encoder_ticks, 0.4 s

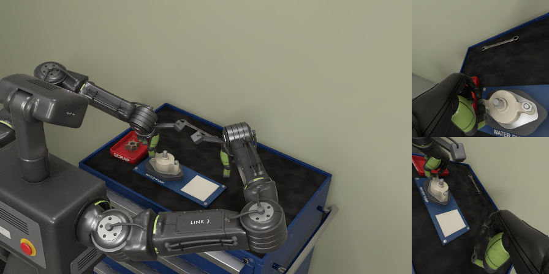R joints 120 62 -110 110 95 -57 18, 488 -233 1102, -1 0 -100, 86 51 -1, 10, tips 17 29 107, 18 64 108, 6 44 74, -10 40 66, -21 39 60. L joints 102 16 -103 99 66 -93 114, 513 45 1019, 0 -1 -100, -86 -52 0, 6, tips 18 -32 106, 18 -63 107, 6 -43 74, -10 -41 64, -22 -40 59. Torso joints 449. Base. Camera -595 -804 2111, 69 41 -59, 55 -84 6
3418,2758,794,3299,3125,1402,2252,10,17,29,107,18,64,108,6,44,74,-10,40,66,-21,39,60,3212,2230,874,3172,2799,990,3350,6,18,-32,106,18,-63,107,6,-43,74,-10,-41,64,-22,-40,59,449,0,0,2048

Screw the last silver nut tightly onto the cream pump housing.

3419,2756,794,3300,3124,1401,2255,9,17,29,107,18,64,108,6,44,74,-10,40,66,-21,40,59,3216,2116,852,2999,2951,849,3605,0,18,-35,105,18,-58,106,6,-43,72,-10,-40,65,-21,-39,58,449,0,0,2048
